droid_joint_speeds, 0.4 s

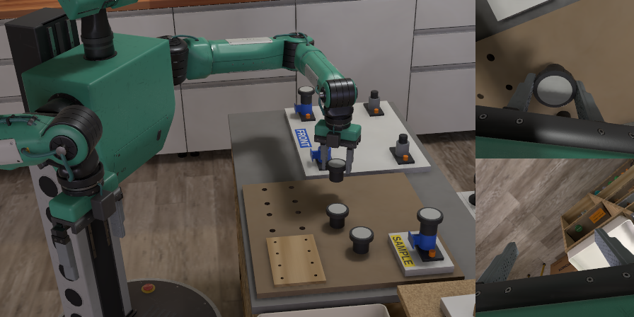R joints 7 110 8 109 114 -97 21, 424 -512 330, 0 0 -100, 0 100 0, 110. L joints 78 53 -80 108 -96 93 146, 559 269 102, 0 -1 -100, 100 3 0, 54. Torso joints 543. Base. Camera 1037 -1128 942, -42 77 -48, 89 46 -5

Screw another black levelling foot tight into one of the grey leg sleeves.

[-0.01, 0.00, 0.00, 0.00, 0.00, 0.00, 0.00, 0.00, 0.11, 0.43, 0.08, -0.06, 0.15, 0.10, 0.19, 0.61, 0.000, 0.000, 0.000, 0.000]
